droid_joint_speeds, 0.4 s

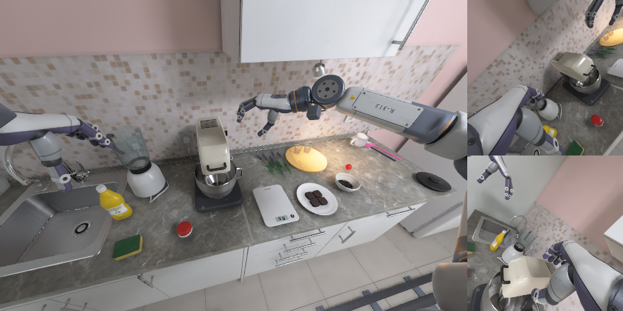R joints 104 59 -93 102 -51 36 147, 573 -130 1376, 23 43 -87, 41 77 49, 66, tips 15 6 124, 21 87 125, 4 88 125, -12 88 122, -27 89 109. L joints 119 76 -78 133 91 -85 49, 410 252 1411, 10 -2 -99, -98 20 -10, 96, tips 15 12 123, 21 -106 124, 4 -106 125, -13 -107 122, -28 -104 102. Torso joints 905. Base. Head -8 40. Camera 134 -12 1627, 76 -11 -64, -14 -99 0

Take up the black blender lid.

[0.00, 0.02, 0.00, 0.01, 0.01, 0.00, -0.01, 0.31, 0.000, 0.000, 0.000, 0.000, 0.000, 0.000, 0.000, 0.000, 0.000, 0.000, 0.000, 0.000, 0.000, 0.000, 0.000, 0.01, -0.01, 0.01, 0.01, 0.00, -0.01, 0.02, 0.00, 0.000, 0.000, 0.000, 0.000, 0.000, 0.000, 0.000, 0.000, 0.000, 0.000, 0.000, 0.000, 0.000, 0.000, 0.000, 0.000, 0.024, -0.314, -0.151, 0.00, 0.00]
